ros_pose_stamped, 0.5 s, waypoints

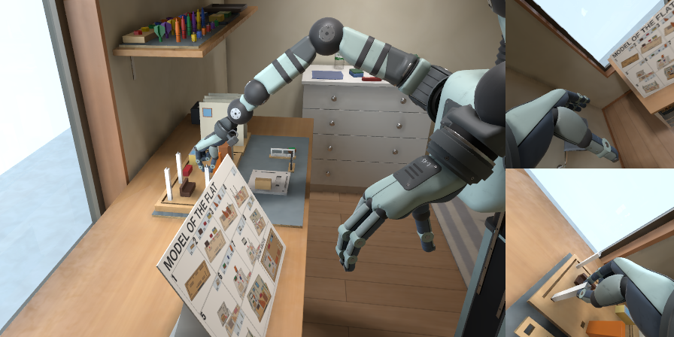R 639 -368 906, 1 1 -100, 96 -29 1, 1, tips 13 31 105, 13 51 105, 6 37 55, -8 35 50. L 434 357 1160, 0 0 -100, -100 0 0, 81, tips 13 10 103, 18 -89 104, 3 -89 105, -11 -90 102. Base. Camera 624 717 1458, -10 -88 -46, -99 11 -1
right_pose: {position: {x: 0.6391, y: -0.3683, z: 0.9057}, orientation: {x: 0.804, y: 0.594, z: 0.006, w: 0.002}}
right_gripper: {position: 0.0010}
right_thumb: {thumb_x: 0.0130, thumb_y: 0.0305, thumb_z: 0.1048}
right_index: {index_x: 0.0131, index_y: 0.0509, index_z: 0.1054}
right_middle: {middle_x: 0.0058, middle_y: 0.0373, middle_z: 0.0553}
right_ring: {ring_x: -0.0083, ring_y: 0.0349, ring_z: 0.0495}
left_pose: {position: {x: 0.4340, y: 0.3570, z: 1.1601}, orientation: {x: 0.707, y: -0.707, z: -0.001, w: 0.001}}
left_gripper: {position: 0.0806}
left_thumb: {thumb_x: 0.0126, thumb_y: 0.0103, thumb_z: 0.1033}
left_index: {index_x: 0.0177, index_y: -0.0890, index_z: 0.1043}
left_middle: {middle_x: 0.0033, middle_y: -0.0895, middle_z: 0.1053}
left_ring: {ring_x: -0.0105, ring_y: -0.0901, ring_z: 0.1021}
base: {forward: 0.0000, left: 0.0000, turn_left: 0.000}

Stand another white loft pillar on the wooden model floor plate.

right_pose: {position: {x: 0.6385, y: -0.3678, z: 0.8979}, orientation: {x: 0.804, y: 0.595, z: 0.006, w: 0.001}}
right_gripper: {position: 0.0000}
right_thumb: {thumb_x: 0.0137, thumb_y: 0.0375, thumb_z: 0.1028}
right_index: {index_x: 0.0140, index_y: 0.0444, index_z: 0.1035}
right_middle: {middle_x: 0.0057, middle_y: 0.0373, middle_z: 0.0551}
right_ring: {ring_x: -0.0083, ring_y: 0.0350, ring_z: 0.0494}
left_pose: {position: {x: 0.4340, y: 0.3570, z: 1.1600}, orientation: {x: 0.707, y: -0.707, z: 0.000, w: 0.001}}
